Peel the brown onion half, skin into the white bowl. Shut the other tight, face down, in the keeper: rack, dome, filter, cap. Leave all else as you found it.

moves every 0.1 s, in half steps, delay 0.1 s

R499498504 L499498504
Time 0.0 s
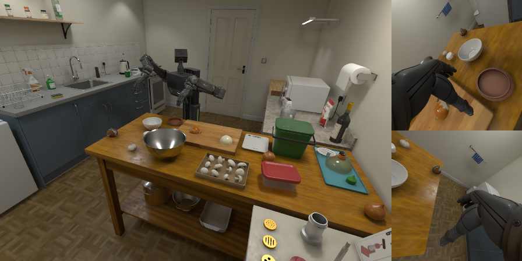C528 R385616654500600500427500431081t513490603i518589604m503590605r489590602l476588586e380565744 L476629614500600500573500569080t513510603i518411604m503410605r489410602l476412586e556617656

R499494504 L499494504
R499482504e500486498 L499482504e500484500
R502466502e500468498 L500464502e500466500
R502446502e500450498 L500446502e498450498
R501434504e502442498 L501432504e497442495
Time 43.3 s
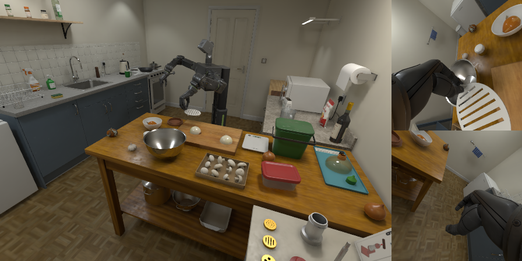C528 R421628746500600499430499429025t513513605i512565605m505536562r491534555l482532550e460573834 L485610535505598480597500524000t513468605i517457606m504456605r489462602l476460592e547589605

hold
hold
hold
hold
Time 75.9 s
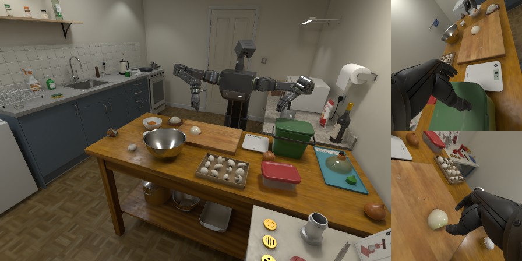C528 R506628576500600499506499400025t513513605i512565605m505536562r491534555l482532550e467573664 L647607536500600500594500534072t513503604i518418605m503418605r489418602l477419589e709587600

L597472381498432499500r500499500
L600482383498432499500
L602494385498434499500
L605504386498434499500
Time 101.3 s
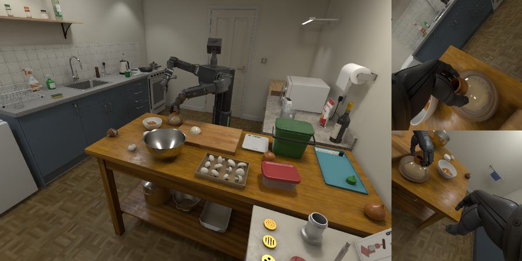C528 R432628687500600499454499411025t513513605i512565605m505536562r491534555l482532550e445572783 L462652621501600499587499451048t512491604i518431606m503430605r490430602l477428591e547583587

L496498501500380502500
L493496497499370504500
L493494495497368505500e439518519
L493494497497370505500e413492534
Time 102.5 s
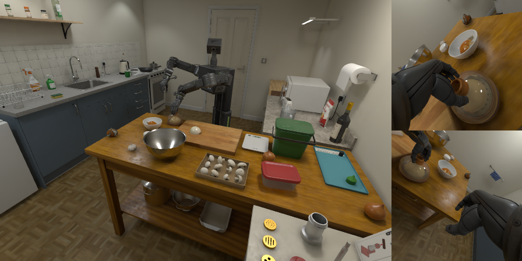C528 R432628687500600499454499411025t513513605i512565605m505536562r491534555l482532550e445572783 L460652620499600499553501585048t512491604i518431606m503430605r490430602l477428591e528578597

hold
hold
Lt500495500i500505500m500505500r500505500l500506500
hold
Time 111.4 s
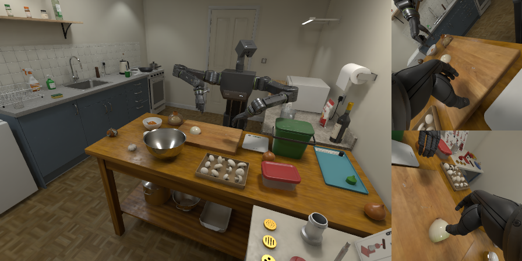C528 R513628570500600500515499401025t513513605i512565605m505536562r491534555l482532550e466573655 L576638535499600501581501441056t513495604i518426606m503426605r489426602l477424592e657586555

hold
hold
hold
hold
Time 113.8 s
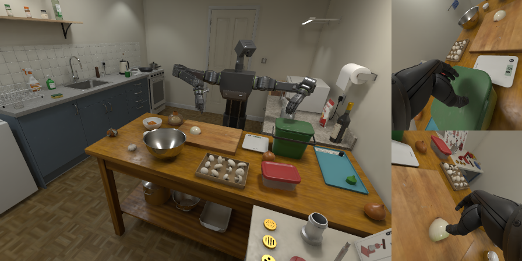C528 R513628570500600499515499401025t513513605i512565605m505536562r491534555l482532550e466573654 L659609533498600500580502560051t513493604i517428606m503429605r489428602l477427592e712592607

L659516474502436496500
L658522471500436496500
L655528469499436497500
L654538467499436497500
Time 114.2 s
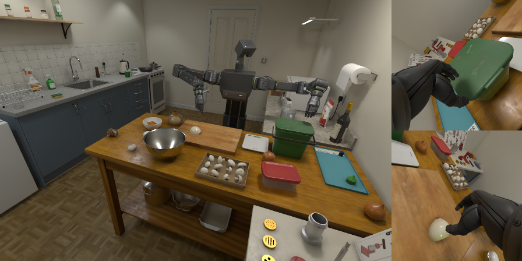C528 R513628570500600500515499401025t513513605i512565605m505536562r491534555l482532550e466573654 L685612528498600500553501585051t513493604i517428606m503429605r489428602l477427592e714591616

L650546465501436498500
L646556463502436496500
L641564461500434496500e496500476
L633576459500434496500
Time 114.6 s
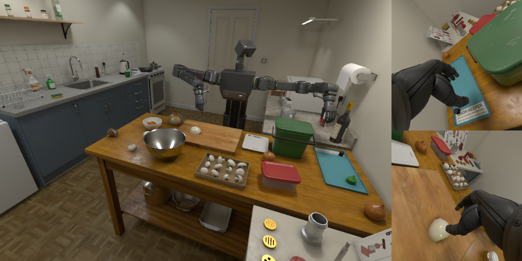C528 R513628570500600499515499401025t513513605i512565605m505536562r491534555l482532550e466573654 L709619522498600500519500598051t513493604i517428606m503429605r489428602l477427592e714591617

L625586458499434497500
L610600456499436497500
L597610456500436496500
L580616459500440496500
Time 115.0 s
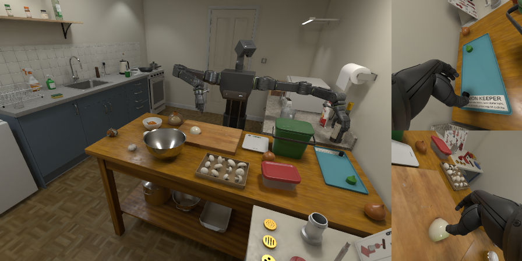C528 R513628570500600499515499401025t513513605i512565605m505536562r491534555l482532550e466573654 L730633515498600500482500598051t513493604i517428606m503429605r489428602l477427592e713590611

L563616463500446496500
L546604471499458497500
L531586479499470497500
L518562489499482497500
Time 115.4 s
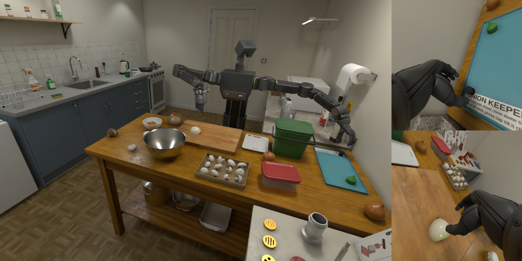C528 R513628570500600499515499401025t513513605i512565605m505536562r491534555l482532550e466573654 L742652508499600500452499588051t513493604i517428606m503429605r489428602l477426592e709590598

L509540495
hold
L501506503501498498500
hold
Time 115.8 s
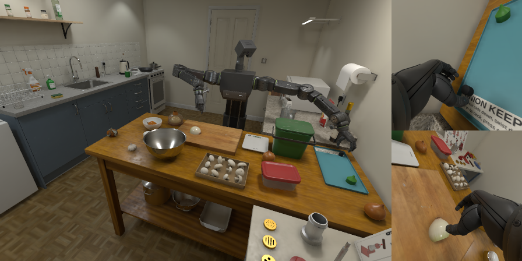C528 R513628570500600500515499401025t513513605i512565605m505536562r491534555l482532550e466573654 L745661506499600500445500584051t513493604i517428606m503429605r489428602l477426592e705592592

hold
hold
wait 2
L497496503
L494496504
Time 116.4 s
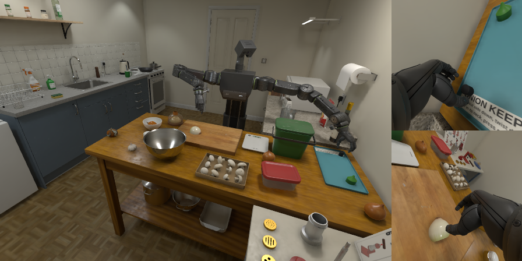C528 R513628570500600500515500401025t513513605i512565605m505536562r491534555l482532550e466573654 L745661507500600500445500583051t513493604i517428606m503429605r489428602l477426592e705592592

hold
hold
hold
hold
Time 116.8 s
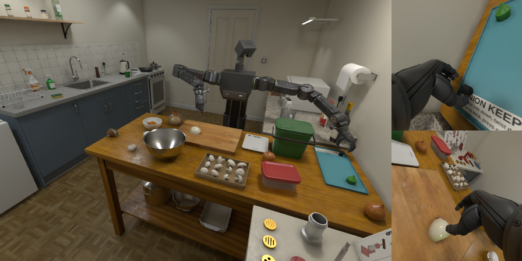C528 R513628570500600500515500401025t513513605i512565605m505536562r491534555l482532550e466573654 L744661507500600500445500583051t513493604i517428606m503429605r489428602l477426592e705592592

L499506502t500494500i500504500m500505500r500505500l500506500
L501516503
L501530503i500504500m500505500r500505500
L501538503498500499500t500496500i500505500m500505500r500505500l500505500
L501534503t500496500i500505500m500505500r500505500l500505500
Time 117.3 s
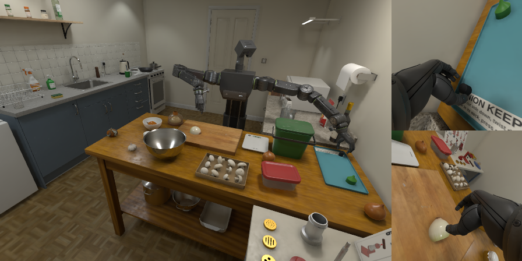C528 R513628570500600500515499401025t513513605i512565605m505536562r491534555l482532550e466573654 L744664507500600500445500583041t513487604i517432606m503434605r489433602l477433592e705593591

L499522502i500505500m500505500r500506500l500505500
Lt500496500i500506500m500505500r500506500l500505500
L498502504i500506500m500504500r500506500l500505500
Lt500496500i500506500m500504500r500506500l500505500
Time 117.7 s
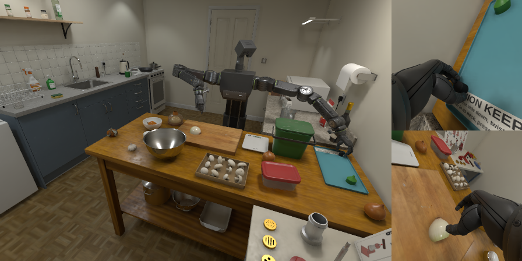C528 R513628570500600500515500401025t513513605i512565605m505536562r491534555l482532550e466573654 L745668506500600500445500583031t513483604i517439606m503440605r489440603l477439592e703594589

Lt500496500i500506500m500504500r500506500l500505500
Lt500496500i500506500m500504500r500506500l500505500
Lt500496500i500506500m500504500r500506500l500505500
Lt500501500i500502499m500504500r500506500l500505500
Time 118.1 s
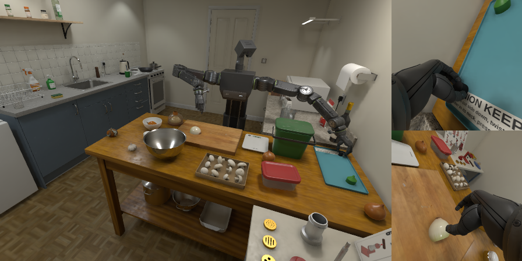C528 R513628570500600500515499401025t513513605i512565605m505536562r491534555l482532550e466573654 L745668507500600500445500583021t513479604i517446606m503445605r489447603l477445592e703595589

Li500501499m500505500r500506500l500505500
L498496504t500498500i500503499m500499500r500503499
L498494504t500491499i500505500m500499500
L498482504t501488498i500506499
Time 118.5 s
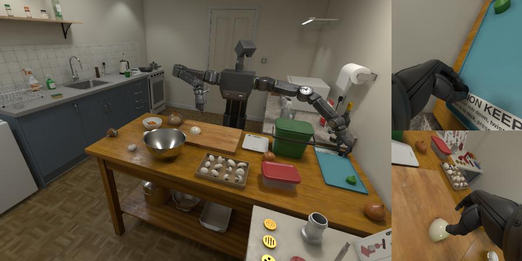C528 R513628570500600500515500401025t513513605i512565605m505536562r491534555l482532550e466573654 L745668507500600500445500583021t513481605i518447605m503447605r489454602l477451592e703595589

L498466504t501492498i500505499m500501499
L498448504t501492498i500507498m500503499
L498432504
L498420504
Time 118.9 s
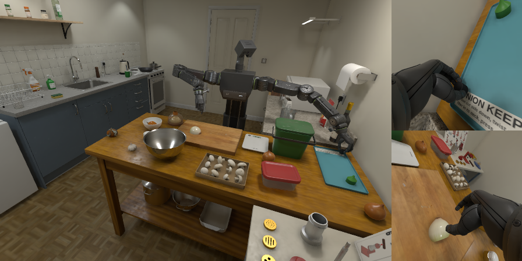C528 R513628570500600500515500401025t513513605i512565605m505536562r491534555l482532550e466573654 L745663507500600500445500583019t513478604i518447606m503446605r489453602l477451592e705593591

L498408504t501492498i499507498
L498400504
L500394504t501490498
L499394502t501489497i499508497
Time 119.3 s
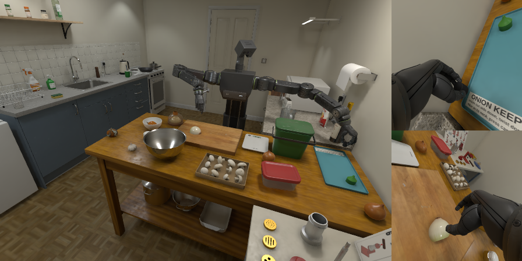C528 R513628570500600500515500401025t513513605i512565605m505536562r491534555l482532550e466573654 L744648507500600500445501583019t513478604i518448606m503446605r489453602l477451592e708590596

L499392502t501488497i499509497m500503499
L498394504
L498394504
L498394504
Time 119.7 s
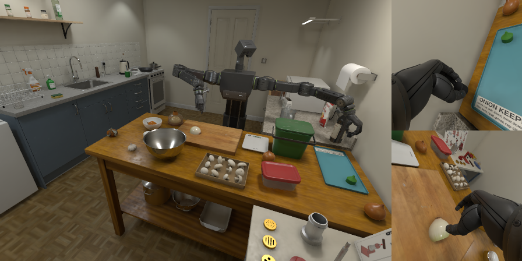C528 R513628570500600500515500401025t513513605i512565605m505536562r491534555l482532550e466573654 L745630507500600499445501583018t512478604i517448606m503446605r489453602l477451592e709588598

L498396504
L498412504
L498432504
L498458504
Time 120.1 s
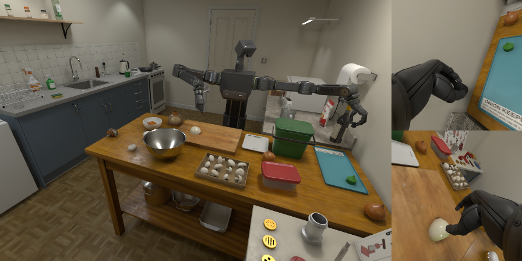C528 R513628570500600500515500401025t513513605i512565605m505536562r491534555l482532550e466573654 L745614507500600499445501583018t512478604i517448606m503446605r489453602l477451592e708587597

L499478502500500500500
hold
hold
hold
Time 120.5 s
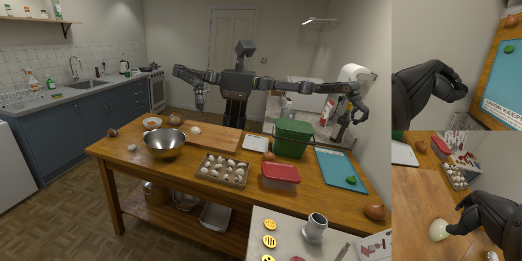C528 R513628570500600500515500401025t513513605i512565605m505536562r491534555l482532550e466573654 L745611507500600500445500583018t512478604i517448606m503446605r489453602l477451592e707586595

hold
B499496499
B499488497
B497478495
B496470493
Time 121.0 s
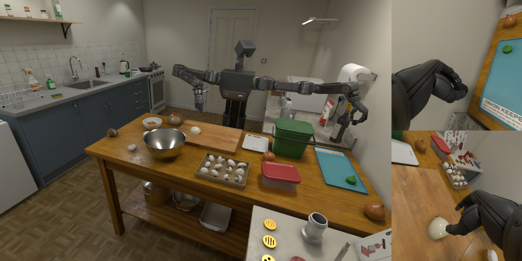C528 R511628571500600500514500401025t513513605i512565605m505536562r491534555l482532550e465573656 L742612507500600500445500584018t512478604i517448606m503446605r489453602l477451592e705586596

B495462490
B494454488
B493446487
B492441486
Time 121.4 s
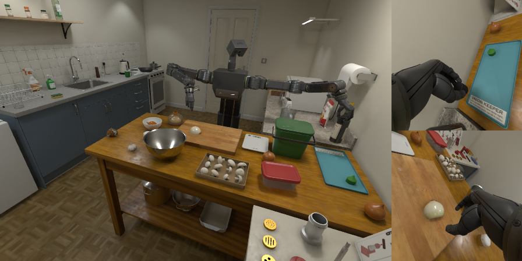C528 R493628582500600500511500401025t513513605i512565605m505536562r491534555l482532550e451573667 L722611511500600500448500585018t512478604i517448606m503446605r489453602l477451592e691586600

B492436484
L496496505 B491432483
B490428482
B490426482
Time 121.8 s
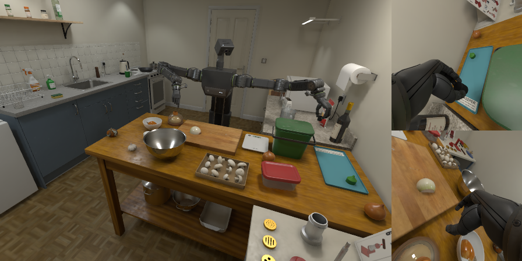C528 R466628600500600500507500400025t513513605i512565605m505536562r491534555l482532550e429573686 L692611519500600500452500587018t512478604i517448606m503446605r489453602l477451592e665586609

B490426481
B490426481
B490427482
B490430483
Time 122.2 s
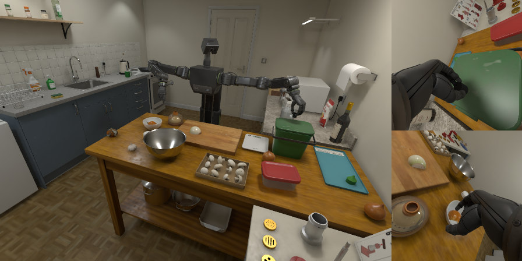C528 R436628622500600499501499400025t513513605i512565605m505536562r491534555l482532550e404573709 L657611529500600500456500590018t512478604i517448606m503446605r489453602l477451592e635586620

B491434484
B491438484
B492443486
B493450487
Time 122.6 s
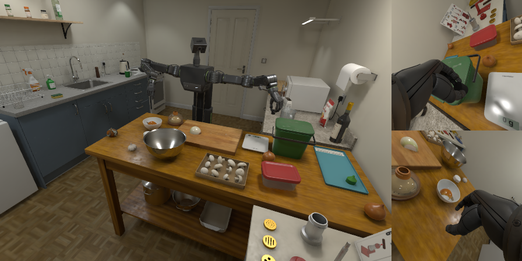C528 R410628643500600499497499400025t513513605i512565605m505536562r491534555l482532550e382573732 L627611540500600500460500592018t512478604i517448606m503446605r489453602l477451592e609586632

B495458490
B496466491
B497474494
B498483495
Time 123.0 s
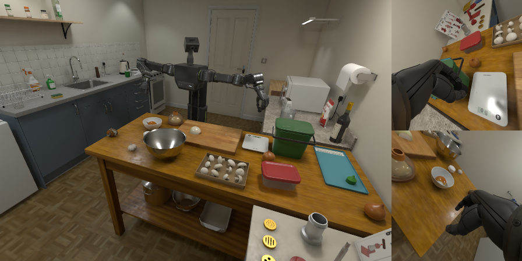C528 R395628657500600499494499400025t513513605i512565605m505536562r491534555l482532550e368573748 L608610548500600499463501593018t512478604i517448606m503446605r489453602l477451592e592586641

B499491498
hold
hold
hold
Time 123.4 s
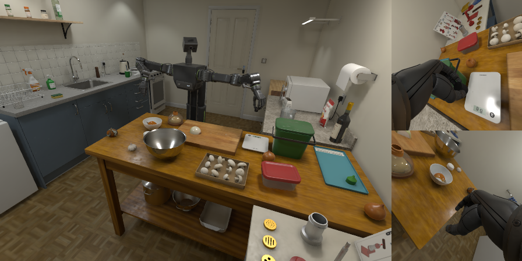C528 R392628659500600499494499400025t513513605i512565605m505536562r491534555l482532550e365573752 L605611549500600500464500593018t512478604i517448606m503446605r489453602l477451592e587586643

hold
hold
L483496513500504500500
L470498518500510500500
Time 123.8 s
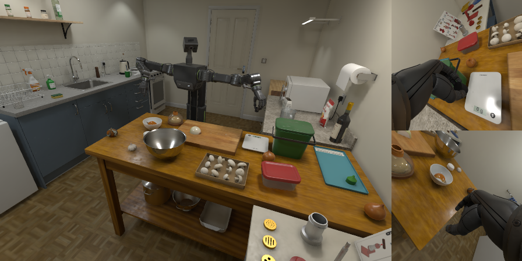C528 R392628659500600500494500400025t513513605i512565605m505536562r491534555l482532550e365573752 L605611549500600500464500593018t512478604i517448606m503446605r489453602l477451592e588586643

L444500531500520500500
L423502543498530500500t501489497i500510496m501502499
L396504557498540502500
L375506569500546502500
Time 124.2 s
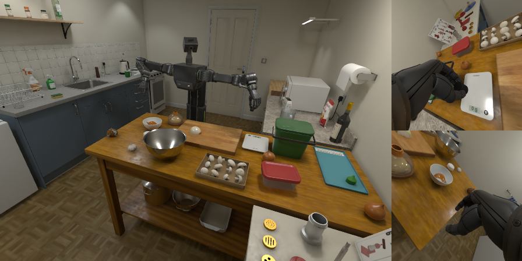C528 R393628659500600500494500400025t513513605i512565605m505536562r491534555l482532550e365573752 L596611553500600499475501597018t512478604i518448605m503446605r489453602l477451592e591587648

L361508576500550502500
L356510577500552502500e523510546
L357514575500554502500e515512536
L357514575502554502500e511512525
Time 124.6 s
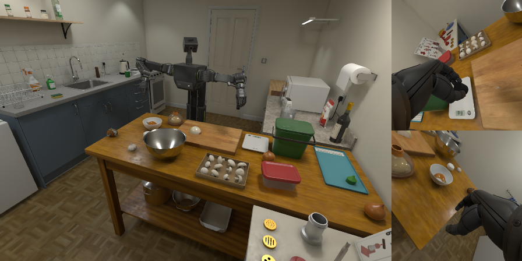C528 R392628659500600500493500400025t513513605i512565605m505536562r491534555l482532550e365573752 L574613565500600498502502600018t512479604i518448605m504446605r489453602l477451592e597588657

L359516576501554504500e507508516
L356516577501554504500e503504507
L356518577499554504500e500500500
L356518577500554502500e494500489
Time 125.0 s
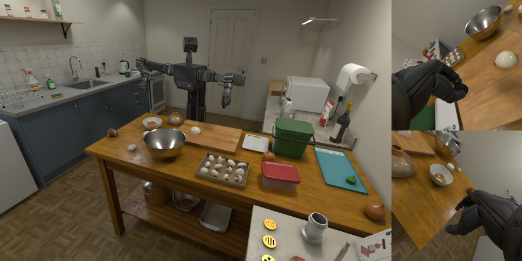C528 R392628659500600500493500400025t513513605i512565605m505536562r491534555l482532550e365573752 L550616577499600498532503595018t512479604i518448605m504446605r489453602l477451592e598590661

L359520576500554502500t503488498e490498479
L359522576502554502500e484498468
L359524574501554504500
L357524575501554504500
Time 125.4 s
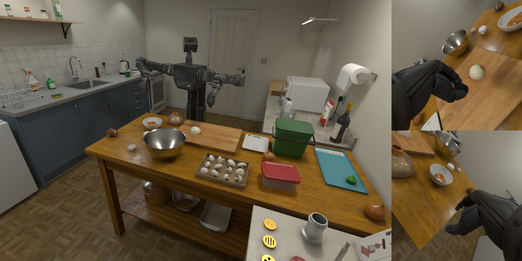C528 R392628659500600499493499400025t513513605i512565605m505536562r491534555l482532550e365573752 L527619589498600498559503581018t513479605i518448605m504446605r489453602l477451592e597590658

L357526573501554504500
L359528574500554502500
L359530574500554502500
L359532574499554504500
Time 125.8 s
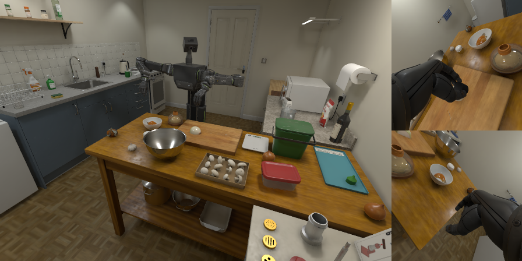C528 R392628659500600500493500400025t513513605i512565605m505536562r491534555l482532550e365573752 L504624600496600499580503559018t513479605i518448605m504446605r489453602l477451592e592588649

L359536574501554504500
L362540572501552504500
Re501500496 L368544572502550502500e402498415
L375546567502548502500
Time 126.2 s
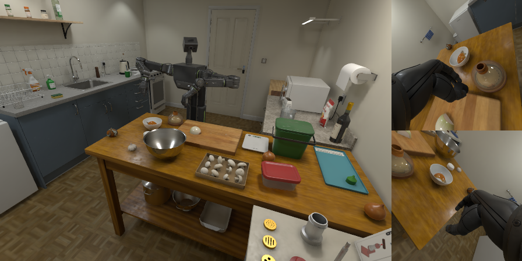C528 R392628659500600500493500400025t513513605i512565605m505536562r491534555l482532550e365573752 L478631614495600502595504529018t513479605i518448605m504446605r489453602l477451592e576588632

L396544555500542502500
L416542545500534502500
L446536531500522502500
L469526520
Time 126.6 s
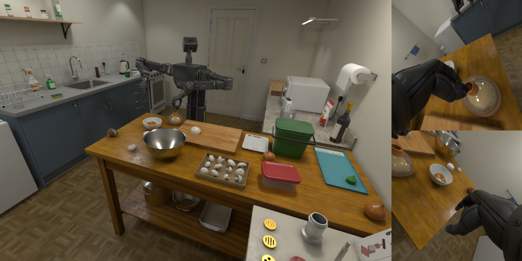C528 R392628659500600499493500400025t513513605i512565605m505536562r491534555l482532550e365573752 L464638621495600503599504510018t513479605i518448605m504446605r489453602l477451592e565588624

L488514510500506502500
hold
L500500502
hold
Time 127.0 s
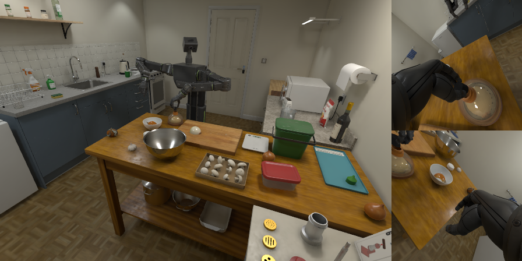C528 R392628659500600499494499400025t513513605i512565605m505536562r491534555l482532550e365573752 L461640622495600503600505506018t513479605i518448605m504446605r489453602l477451592e561590622

Lt501488497i499509497m500501500
hold
hold
hold
L502500500
